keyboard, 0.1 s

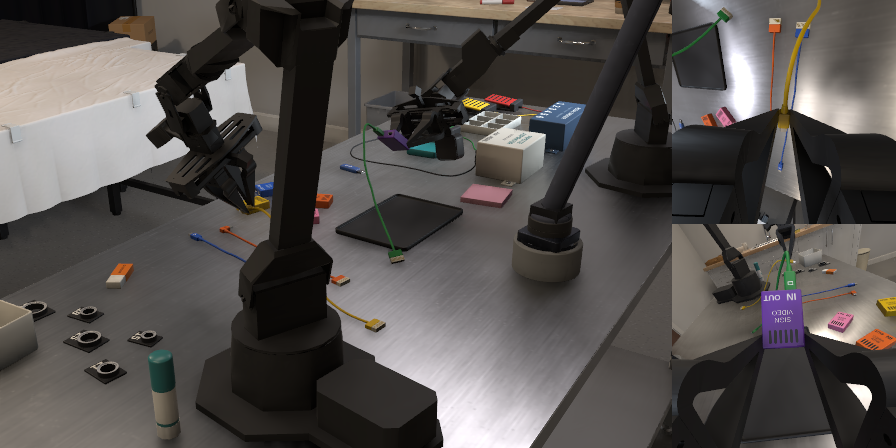R 109 413 1315, -53 33 -78, -76 21 61, 34. L -136 414 1047, 32 91 27, -58 42 -70, 10. Camera 535, -1 39 92, 100 1 0

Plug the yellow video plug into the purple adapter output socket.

R> a5 r4 s1 k2 x10 L> d4 r9 s4 l4 x10
